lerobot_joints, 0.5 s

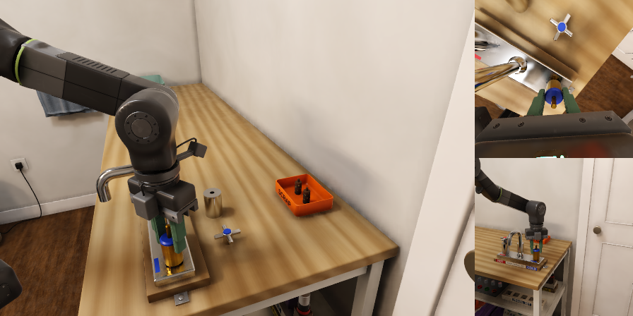R joints 58 41 72 0 67 125, 303 -503 906, 0 0 -100, -4 -100 0, 34. Torso joints 378. Camera 22 -834 1262, 76 49 -44, 52 -85 -5
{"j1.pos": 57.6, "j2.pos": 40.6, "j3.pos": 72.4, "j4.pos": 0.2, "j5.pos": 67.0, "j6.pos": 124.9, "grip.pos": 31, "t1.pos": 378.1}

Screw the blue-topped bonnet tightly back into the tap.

{"j1.pos": 57.5, "j2.pos": 40.6, "j3.pos": 72.5, "j4.pos": 0.2, "j5.pos": 66.9, "j6.pos": 125.7, "grip.pos": 45, "t1.pos": 378.1}
